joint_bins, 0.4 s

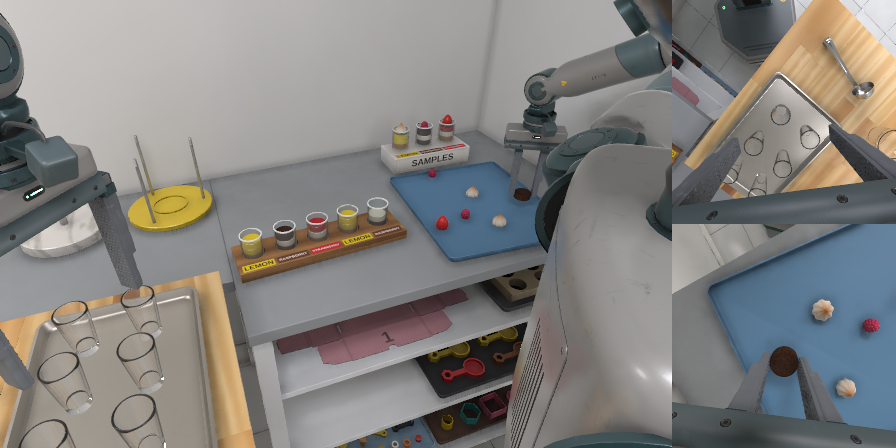R joints 61 126 -92 103 -78 62 -122, 129 -770 62, 0 0 -100, 99 11 0, 39. L joints 107 30 -82 102 -71 103 -104, 551 112 315, 0 0 -100, 0 100 0, 128. Torso joints 694. Base. Camera 182 308 637, 33 -76 -56, -93 -37 -4

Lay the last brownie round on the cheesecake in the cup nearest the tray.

115 114 170 148 125 149 171 78 128 127 128 127 128 128 128 255 128 128 128 128
